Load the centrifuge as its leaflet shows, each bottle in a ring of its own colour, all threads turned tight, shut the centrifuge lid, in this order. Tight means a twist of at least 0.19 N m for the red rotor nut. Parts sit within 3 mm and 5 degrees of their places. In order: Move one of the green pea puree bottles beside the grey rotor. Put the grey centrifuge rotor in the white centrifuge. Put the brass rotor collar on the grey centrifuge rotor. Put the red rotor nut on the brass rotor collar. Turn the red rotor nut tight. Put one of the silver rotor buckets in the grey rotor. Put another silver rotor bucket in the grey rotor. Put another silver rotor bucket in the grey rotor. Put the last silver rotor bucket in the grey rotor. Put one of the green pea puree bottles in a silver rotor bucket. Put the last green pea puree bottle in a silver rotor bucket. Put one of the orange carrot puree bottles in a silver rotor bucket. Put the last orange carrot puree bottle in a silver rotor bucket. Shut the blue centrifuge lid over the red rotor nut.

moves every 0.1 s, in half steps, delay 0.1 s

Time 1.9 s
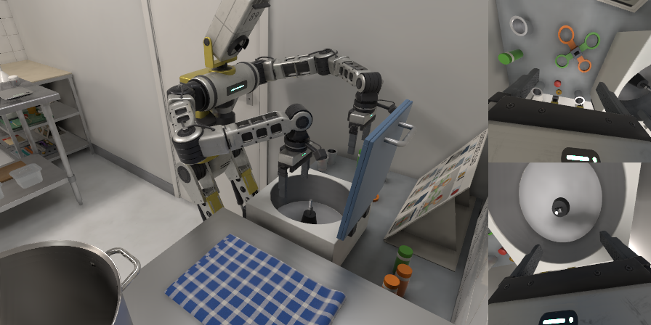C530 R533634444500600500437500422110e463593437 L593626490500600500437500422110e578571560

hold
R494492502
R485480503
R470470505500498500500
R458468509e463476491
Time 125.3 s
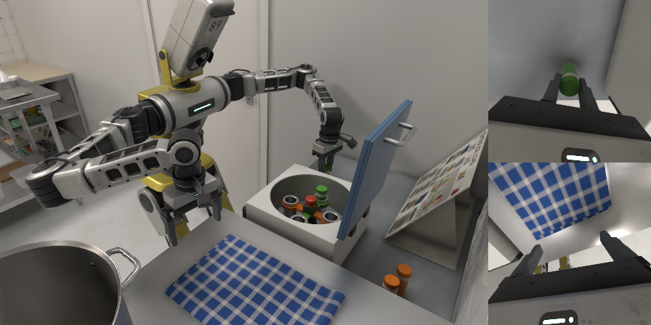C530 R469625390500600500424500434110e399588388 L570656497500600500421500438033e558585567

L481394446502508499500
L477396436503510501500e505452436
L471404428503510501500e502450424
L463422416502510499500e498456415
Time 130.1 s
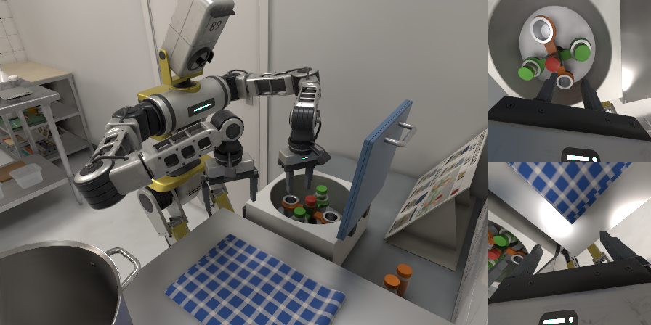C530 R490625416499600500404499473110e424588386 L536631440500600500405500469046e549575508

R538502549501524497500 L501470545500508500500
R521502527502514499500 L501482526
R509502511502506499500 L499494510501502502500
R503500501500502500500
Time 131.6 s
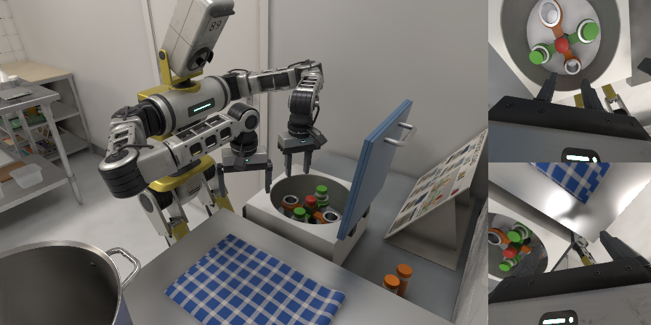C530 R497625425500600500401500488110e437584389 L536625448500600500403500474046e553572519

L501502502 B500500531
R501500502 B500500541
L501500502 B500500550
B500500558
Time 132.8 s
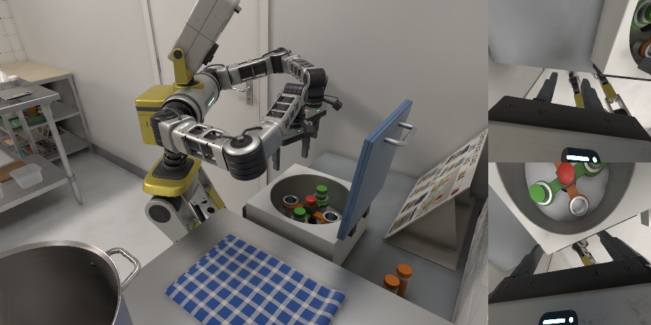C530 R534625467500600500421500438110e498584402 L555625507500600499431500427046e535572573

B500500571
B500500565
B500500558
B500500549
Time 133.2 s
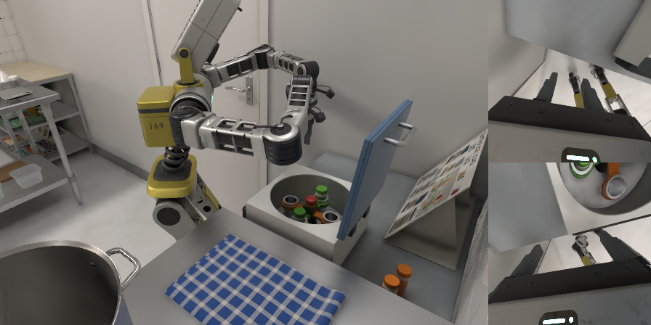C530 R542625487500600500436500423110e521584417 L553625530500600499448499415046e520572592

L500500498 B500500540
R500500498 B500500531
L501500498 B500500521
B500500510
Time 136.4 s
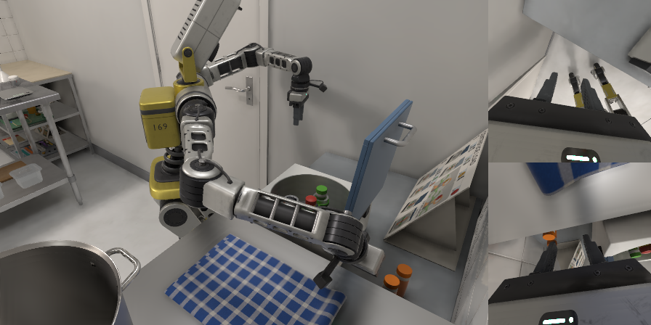C530 R566643377543581540427504569050e476588386 L550625544500600500459500409046e507572602

R622516530509538497500
R607514539509538497500
R579510534507530496500
R553508526505520497500
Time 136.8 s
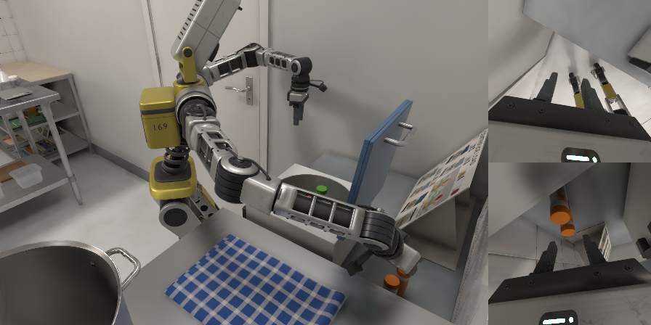C530 R590646382554578532448501586050e494590391 L550625544500600500459500409046e508572602

R526506516502510499500
R510504509
hold
hold
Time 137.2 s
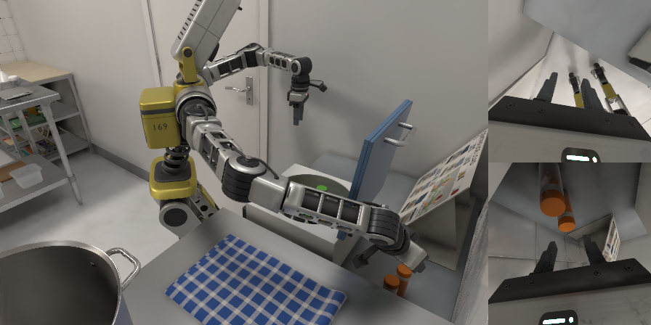C530 R595647385557577530454500589050e497591392 L550625544500600500459500409046e508572602

hold
hold
R499512502
R499526502
R499540502
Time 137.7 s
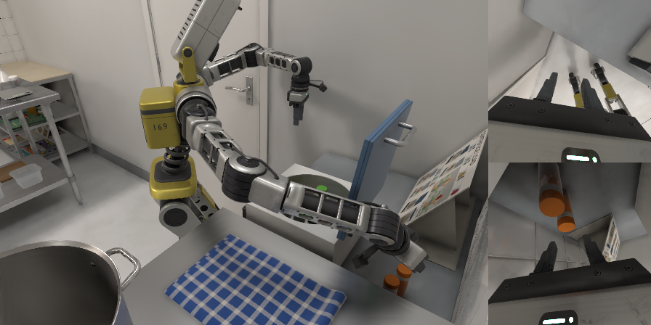C530 R595648385557577530454500589050e497591392 L550625544500600500459500409046e508572602

R500548500498500499500
R500542500
R500530500
R500516500
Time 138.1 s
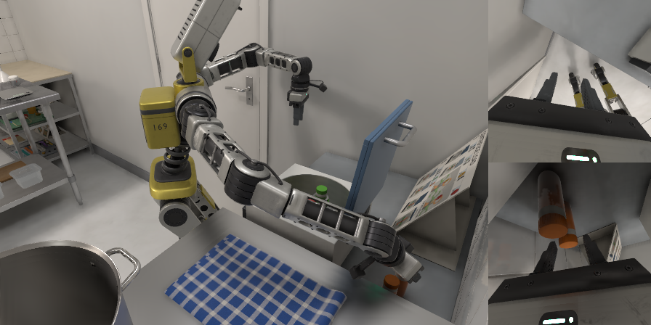C530 R595657385557577529454500589050e499594393 L550625544500600500459500409046e508572602

hold
hold
hold
R500500500500500500460
R500500500500500500460
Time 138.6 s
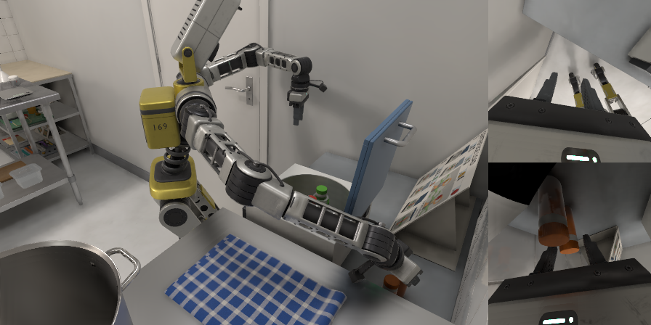C530 R595659385557577529454500589050e500595394 L550625544500600500459500409046e508572602

R500500500500500500460
R500500500500500500490
R498490501500500500490
R495474503500498500490
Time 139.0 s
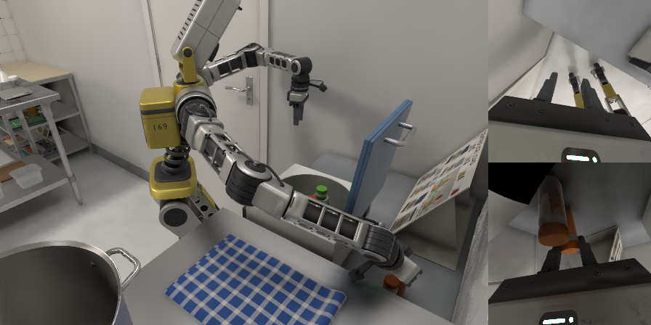C530 R595659385557577529454500589032e500595394 L550625544500600500459500409046e508572602

R483452509504488499500
R459432517508474500500
R436422512508464500500
R419416499508458502500
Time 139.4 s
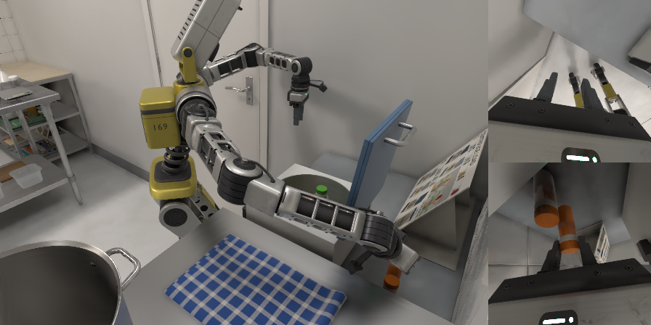C530 R589648388553576539443498582032e495592391 L550625544500600500459500409046e508572602

R410416479506462502500
R405422463504470501500
R400434464502482501500
R396444477499490502500e415502483 Le500500500
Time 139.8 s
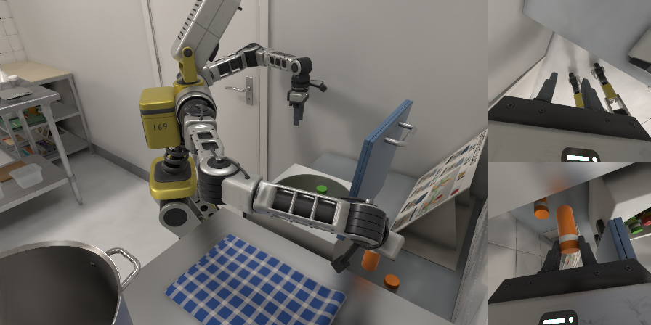C530 R570631382541575552425495566032e485588388 L550625544500600500459500409046e508572602

R397452502498496501500e398510486
R404460534498500499500e389510494
R425468561498502499500e401508502
R454472584498502499500e427504505
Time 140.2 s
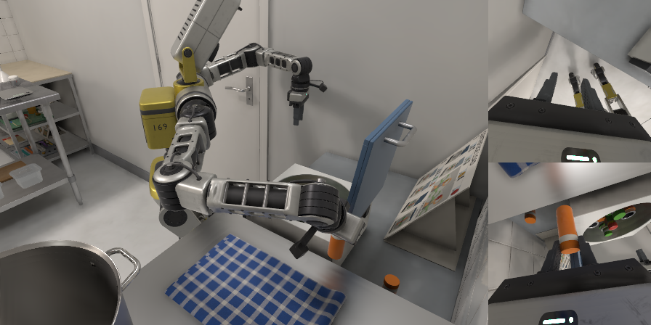C530 R551622384540576552424496565032e463589385 L550625544500600500459500409046e508572602

R487480600498500499500e465502504
R517488611e496500501
R541500615499498498500e524496497
R554516612e547492495
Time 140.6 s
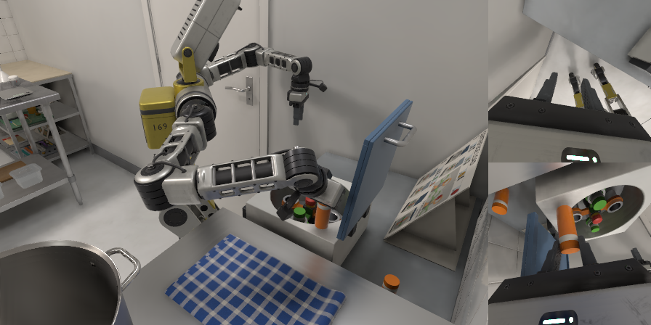C530 R547618404541577550424498565032e454590386 L550625544500600500459500409046e508572602

R554530600e553494497
R546540583499500498500
R533542558
R519536533
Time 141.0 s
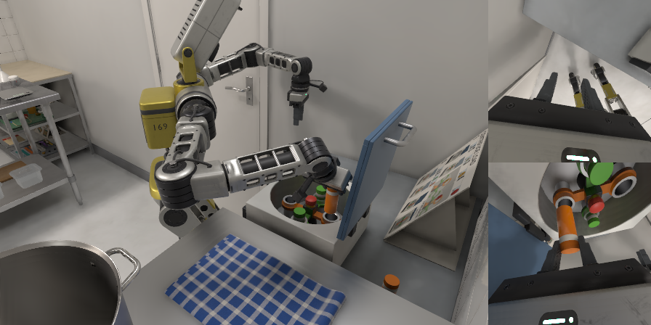C530 R558625427541577549424500564032e464589385 L550625544500600500459500409046e508572602

R509526513
hold
hold
hold
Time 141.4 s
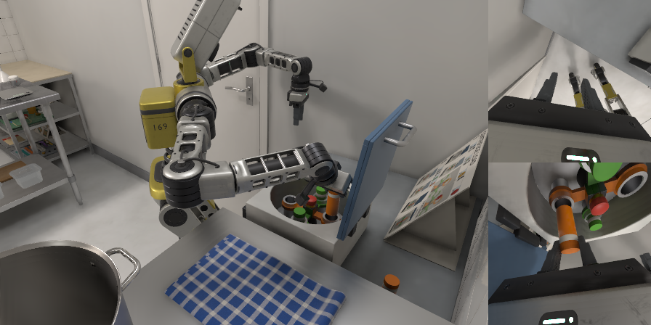C530 R560629430542577549424500565032e467588385 L550625544500600500459500409046e508572602

R500514500
R500526500
R500536500
R500540500
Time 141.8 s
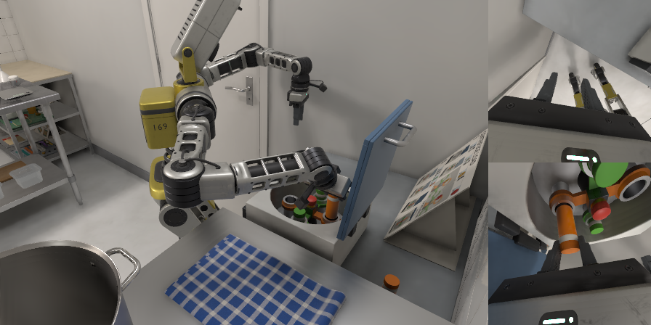C530 R560633430542577549424500565032e467588385 L550625544500600500459500409046e508572602

R500548500
R500552500
R500548500
R500536500
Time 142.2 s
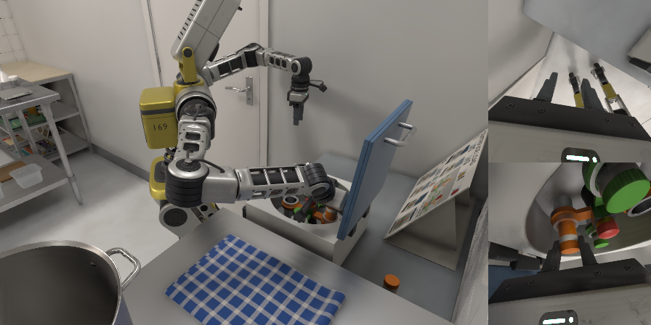C530 R560642430542577549424500565032e469588385 L550625544500600500459500409046e508572602

R500520500
hold
R501504498498500499500
hold
hold
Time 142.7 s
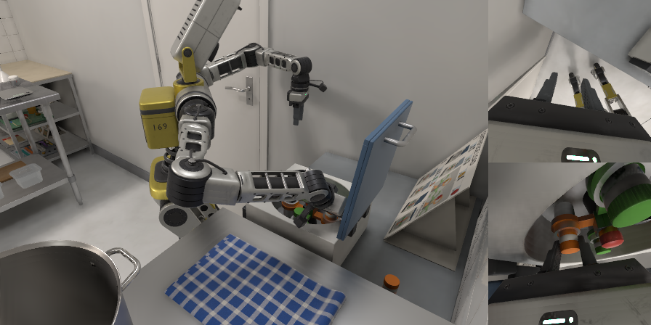C530 R560646430542576549424500565032e470588385 L550625544500600500459500409046e508572602

R501506498498500499518
hold
hold
R500498500500500500500
R498494499
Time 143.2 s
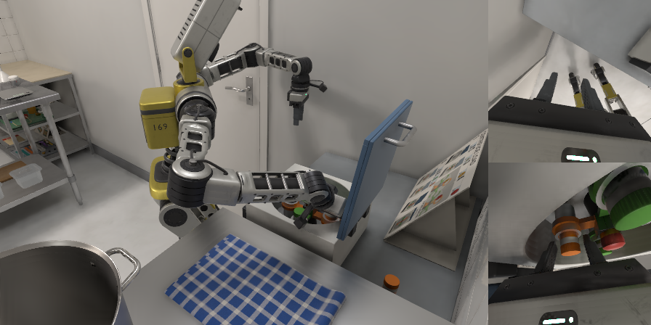C530 R560647430542577549424501565050e470588385 L550625544500600500459500409046e508572602

R500482500
R498468499
R494456492500502500500
R485450481499504502500e471504498
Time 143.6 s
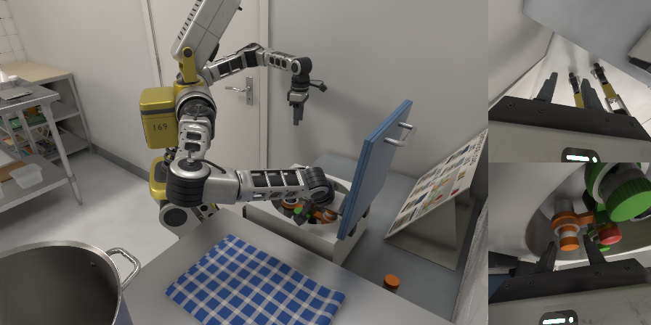C530 R560645430542577549424500565050e469588385 L550625544500600500459500409046e508572602

R466456459497508503500e451506498
R449468433496512505500
R440482409495516509500
R441494397495518511500
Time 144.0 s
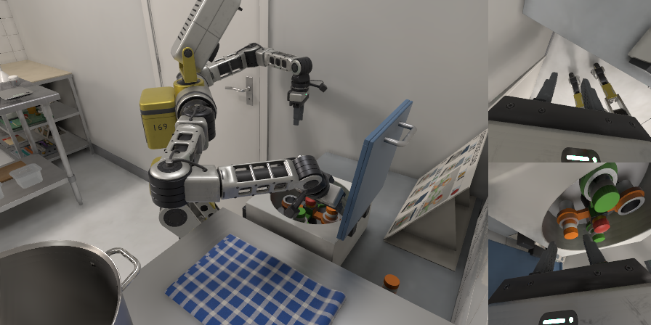C530 R555635423543578546427500568050e458588385 L550625544500600500459500409046e507572602

R451504391495518511500
R468512390497516511500e482502503
R500518396495512511500e520506496
R535524404493508508500
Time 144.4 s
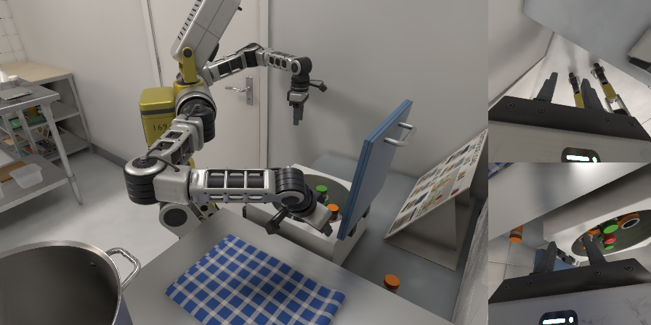C530 R543634398542583537438497578050e448587387 L550625544500600500459500409046e508572602

R567532416491506508500
R590536431489506509500
R610534454491508510500
R618530475491512508500
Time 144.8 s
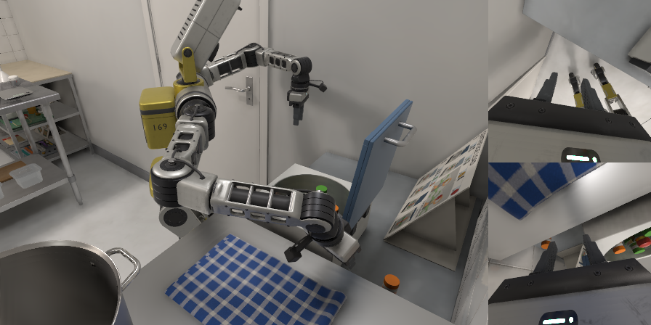C530 R552639381539587531441497581050e465588385 L550625544500600500459500409046e507572602

R612526494492516506500
R599522505493516504500
R575518508493514502500
R550516507494510500500
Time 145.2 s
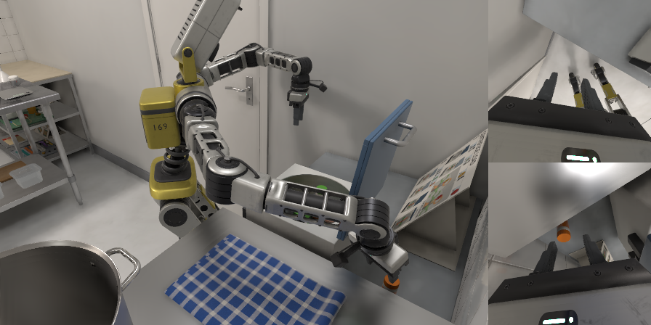C530 R577646376535591523450498587050e491589389 L550625544500600500459500409046e507572602

R524510503
hold
R502502501
hold
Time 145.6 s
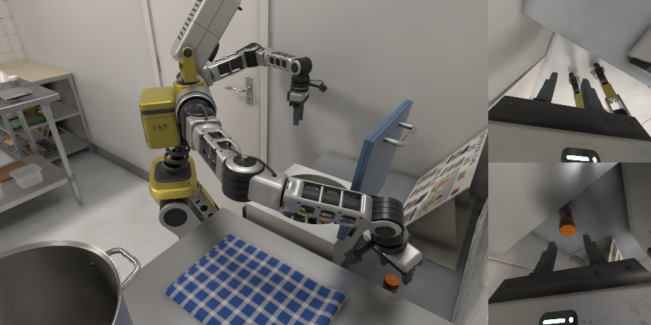C530 R584648377536591519454500589050e497590392 L550625544500600500459500409046e508572602

hold
hold
R502512501
R502526501
R500540500
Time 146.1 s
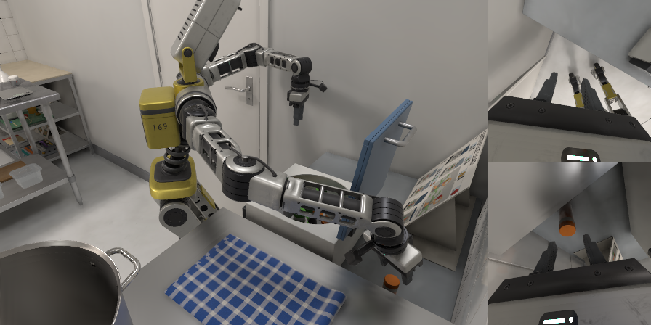C530 R584649377536591518454500589050e497591392 L550625544500600500459500409046e508572602

R501546498
R500540500
R500530500
R501516498
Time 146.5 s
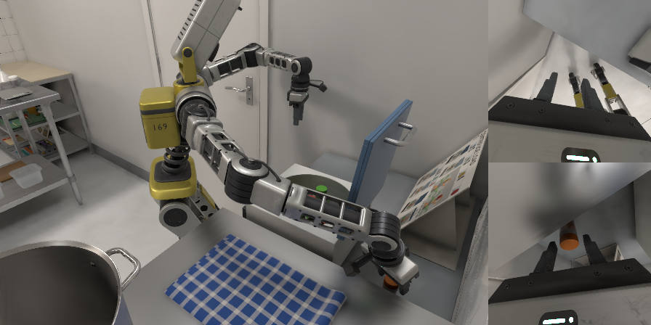C530 R584658377536591519454500589050e499593393 L550625544500600500459500409046e508572602

hold
hold
hold
R500500500500500500460
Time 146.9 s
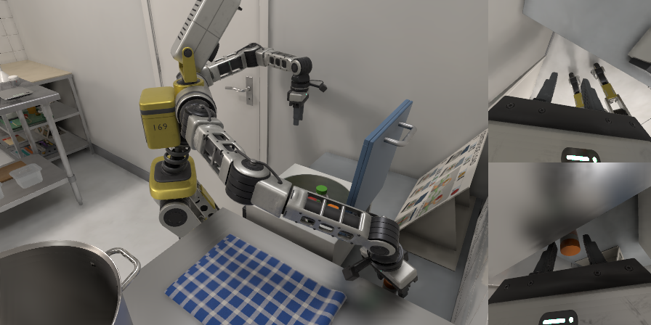C530 R584660377536591518454500589050e499594393 L550625544500600500459500409046e508572602

R500500500500500500460
R500500500500500500468
hold
R500490500
R498474501
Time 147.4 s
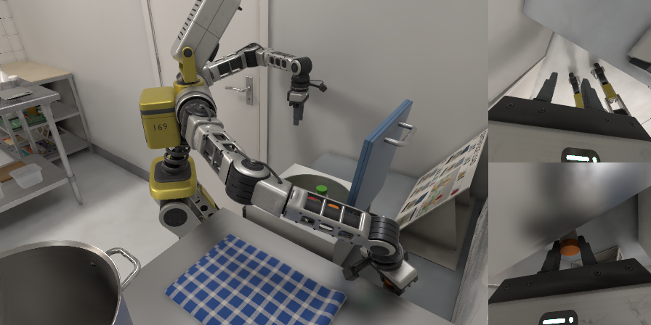C530 R584660377536591518454500589032e499594393 L550625544500600500459500409046e508572602

R491450502502496499500
R480428502503488497500
R465412504504478495500
R449402503507472492500
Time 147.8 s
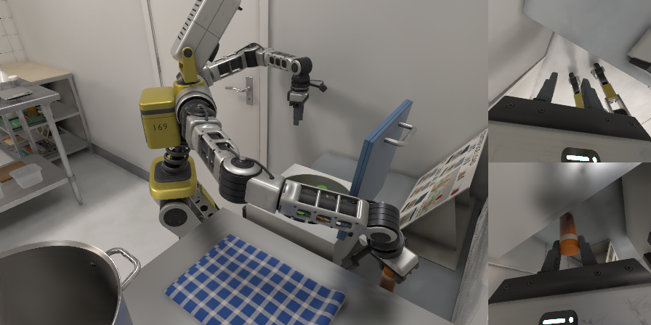C530 R582650377537591521451500587032e495591391 L550625544500600500459500409046e508572602

R430404504509468492500
R413414503506468493500
R402432508506470493500e418500482
R392448518506472495500e408508487 Le499504502
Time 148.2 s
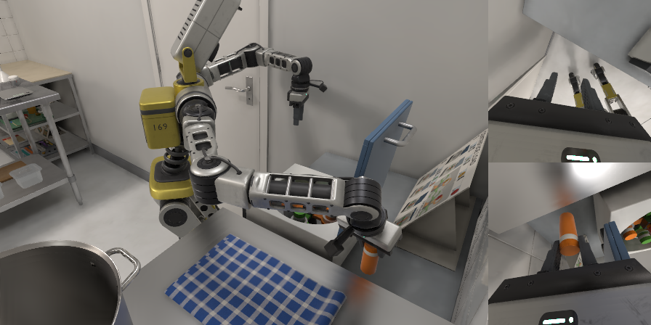C530 R568630378536588532433500574032e481588387 L550625544500600500459500409046e508572602

R395462535503474497500e411508492
R410474556500474500500e421508499
R430482579499472502500e443508502
R449484600497470503500e461508503
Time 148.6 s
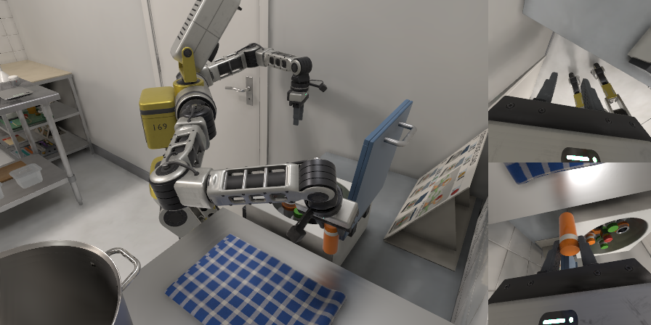C530 R545621387530586540418502558032e462589385 L550625544500600500459500409046e508572602

R462490614497470503500
R472496621497468503500
R477502625496468505500
R482508624494470505500
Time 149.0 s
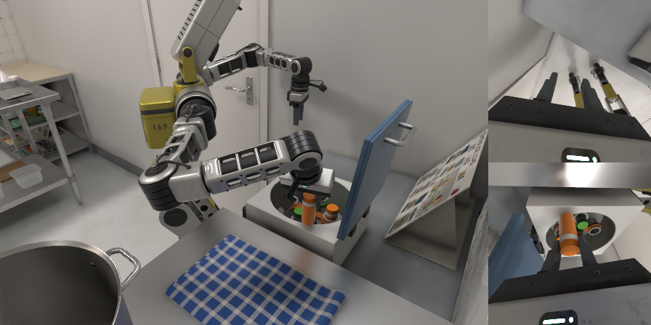C530 R537619412519588543407501538032e457590385 L550625544500600500459500409046e508572602

R484516623495470503500
R487522621497470503500
R488528611497472503500
R490532597498476501500
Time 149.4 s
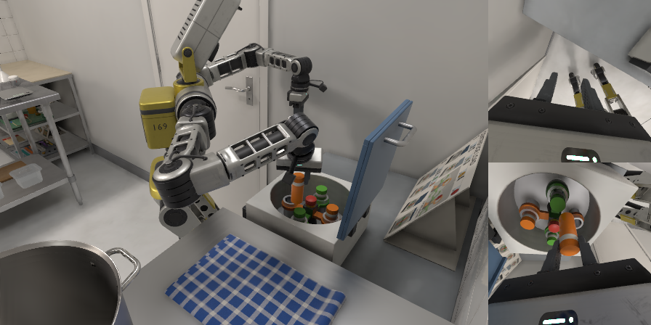C530 R534623437507591542401500517032e464588385 L550625544500600500459500409046e508572602

R491532572498482501500
R495528544498488501500
R498520522
R500510508
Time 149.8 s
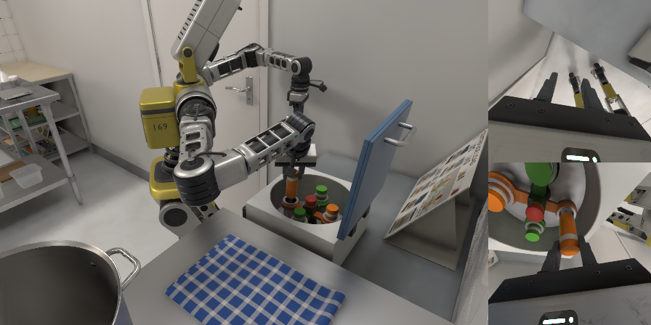C530 R532629451502592540400500505032e474587385 L550625544500600500459500409046e508572602

hold
hold
R499512502
R499526502501500498500
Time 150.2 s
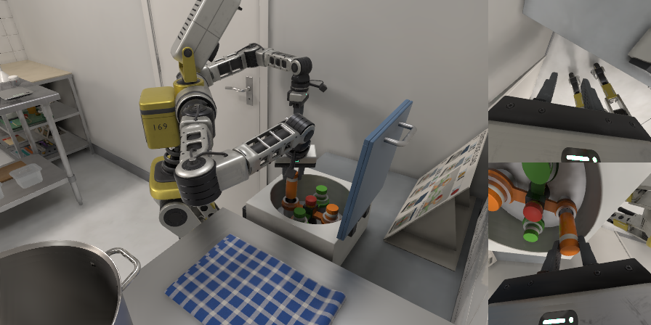C530 R532630451502591540400500505032e474587385 L550625544500600500459500409046e508572602

R500534500
R500538500
R498546499e501506498
R500550500e501506498
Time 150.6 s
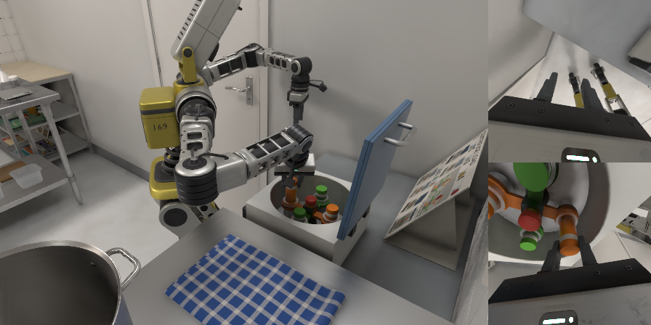C530 R532638451503591541400500505032e474587385 L550625544500600500459500409046e508572602

R500546500e502502499
R500536500e504500499
R500520500
hold
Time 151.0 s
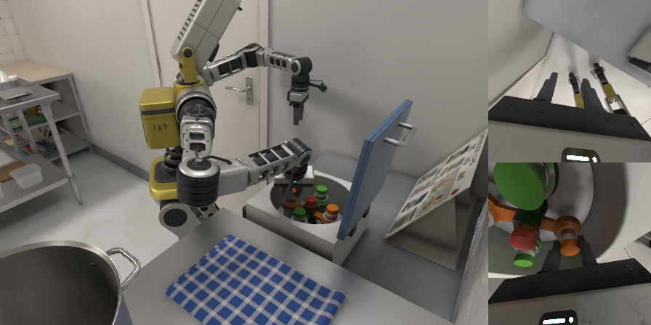C530 R532647451503591541400501505032e474588385 L550625544500600500459500409046e508572602

hold
hold
R500502500502500501514
hold
hold
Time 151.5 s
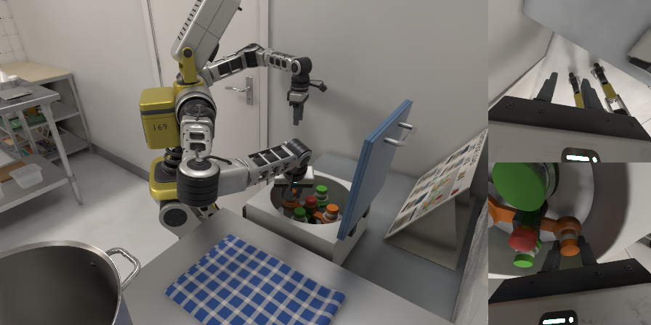C530 R532647451503591541400501505040e474588385 L550625544500600500459500409046e508572602

hold
R500490500
R500476500
R504462501496498501500
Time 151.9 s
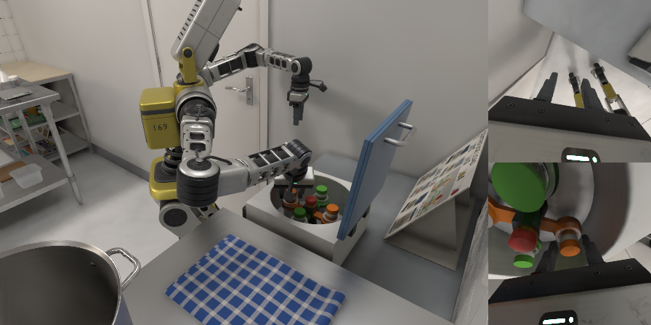C530 R532647451502591541400500505046e474588385 L550625544500600500459500409046e508572602

R510448501492496500500
R528442504484488499500
R552442509469478499500
R567448512459472498500
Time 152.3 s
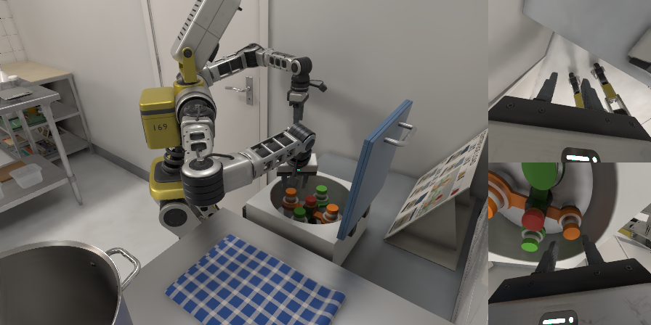C530 R535636452501594535400501501046e479588386 L550625544500600500459500409046e508572602

R573456514457472497500e626482554
R563466513464478495500e597478552
R545476509475484494500e563482540
R526488504484490497500
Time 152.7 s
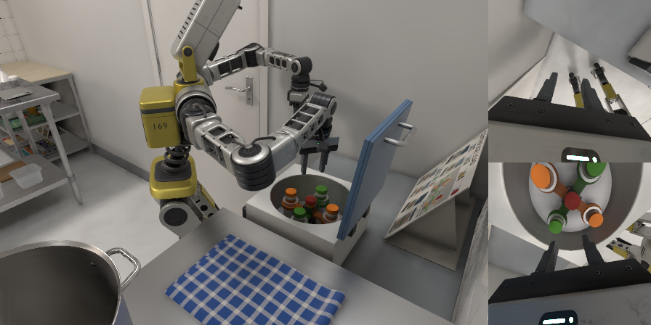C530 R550627454499600507402500481046e505585396 L550625544500600500459500409046e508572602

R510494501
hold
hold
hold
